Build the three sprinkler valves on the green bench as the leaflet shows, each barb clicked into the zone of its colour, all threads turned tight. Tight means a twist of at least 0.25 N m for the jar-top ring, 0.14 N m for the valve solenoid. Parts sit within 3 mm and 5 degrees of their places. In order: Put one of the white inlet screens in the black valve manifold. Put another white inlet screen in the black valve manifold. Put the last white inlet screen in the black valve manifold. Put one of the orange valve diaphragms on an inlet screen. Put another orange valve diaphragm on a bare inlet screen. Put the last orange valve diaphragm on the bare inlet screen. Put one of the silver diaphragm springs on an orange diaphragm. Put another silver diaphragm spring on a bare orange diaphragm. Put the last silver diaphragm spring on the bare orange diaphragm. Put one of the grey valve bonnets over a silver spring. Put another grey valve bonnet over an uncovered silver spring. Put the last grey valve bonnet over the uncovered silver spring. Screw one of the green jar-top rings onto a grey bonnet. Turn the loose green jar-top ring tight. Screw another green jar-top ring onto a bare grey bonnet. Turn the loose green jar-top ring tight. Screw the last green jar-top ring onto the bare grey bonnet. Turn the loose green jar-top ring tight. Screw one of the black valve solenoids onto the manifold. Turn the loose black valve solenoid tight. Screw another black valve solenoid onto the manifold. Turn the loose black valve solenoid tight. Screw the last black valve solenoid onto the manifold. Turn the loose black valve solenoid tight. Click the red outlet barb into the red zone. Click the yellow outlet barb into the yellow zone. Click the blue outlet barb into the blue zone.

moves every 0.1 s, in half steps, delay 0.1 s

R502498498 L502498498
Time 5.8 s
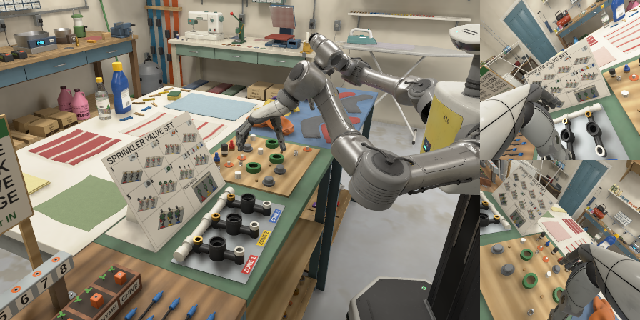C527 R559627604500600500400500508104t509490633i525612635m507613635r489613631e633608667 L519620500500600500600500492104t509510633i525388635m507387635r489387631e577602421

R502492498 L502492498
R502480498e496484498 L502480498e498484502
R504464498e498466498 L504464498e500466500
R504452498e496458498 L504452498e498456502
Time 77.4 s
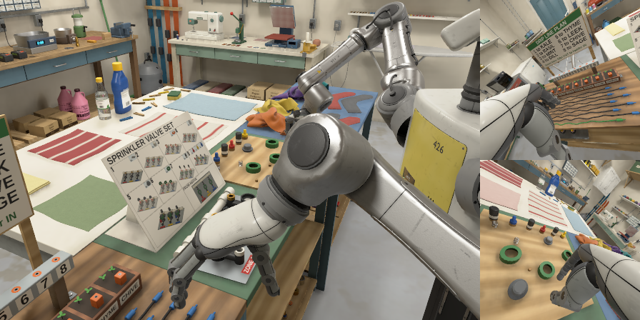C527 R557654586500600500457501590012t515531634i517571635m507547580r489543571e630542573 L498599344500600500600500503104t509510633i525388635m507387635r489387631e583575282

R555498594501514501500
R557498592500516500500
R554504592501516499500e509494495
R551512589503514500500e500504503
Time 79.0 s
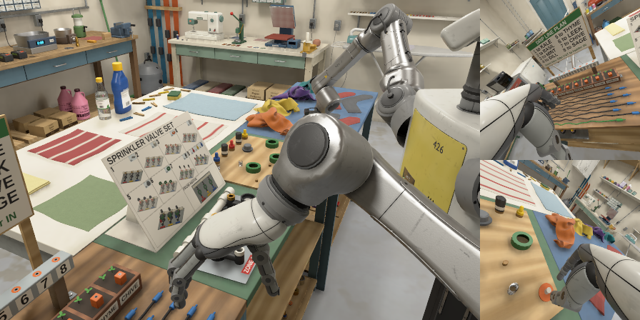C527 R577668622500600500476500597012t515531634i517571635m507547580r489543571e627545575 L498599344500600500600500503104t509510633i525388635m507387635r489387631e583576282

R499540499
R501536499
R501520499
hold
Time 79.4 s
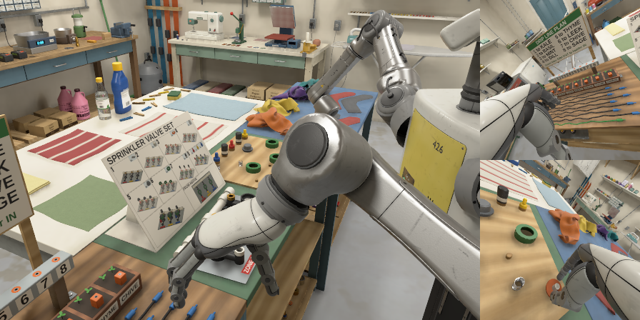C527 R577676621500600500476500597012t515531634i517571635m507547580r489543571e622550578 L498599344500600500600500503104t509510633i525388635m506387635r489387631e583576282

hold
Rt500501500i499499500
Rt501504500i500495500
hold
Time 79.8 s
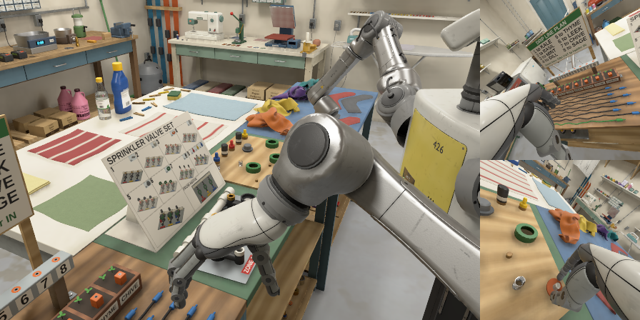C527 R577676621500600500476500597011t515531634i516571635m507547580r489543571e621551578 L498599344500600500600500503104t509510633i525388635m507387635r489387631e583576282

Rt501504500i501495500
Rt501503500i501495500
Rt500503500i500495500
Rt500503500i500495500
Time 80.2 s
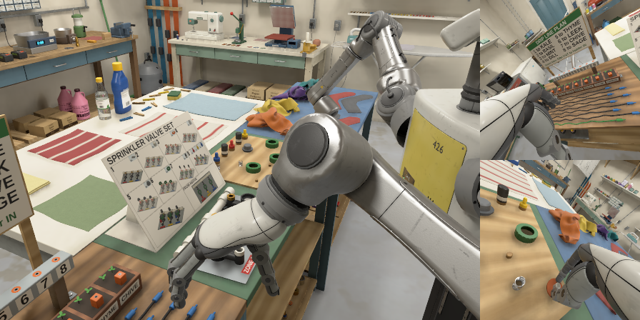C527 R577676621500600500476500597003t516536634i517564636m507547580r489543571e621551578 L498599344500600500600500503104t509510633i525388635m507387635r489387631e583576282

Rt500503500i500495500
Rt500502499i501497499
Rt500506498i501493497m500500498r500501498
Rt501510497i502491496m500500496r500500497
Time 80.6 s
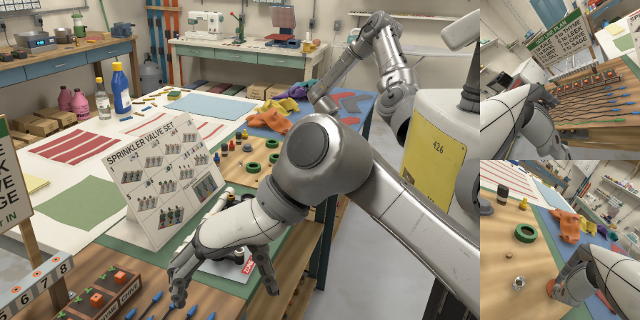C527 R577676621500600500476500597001t516537634i517561636m507547580r489543571e622551578 L498599344500600500600500503104t509510633i525388635m507387635r489387631e583576282

Rt501510497r500500497
Rt501510497i502491497m500500497r500500497
Rt501510497m500500497r500500497
Rt501510497i501490497m500500497r500500497
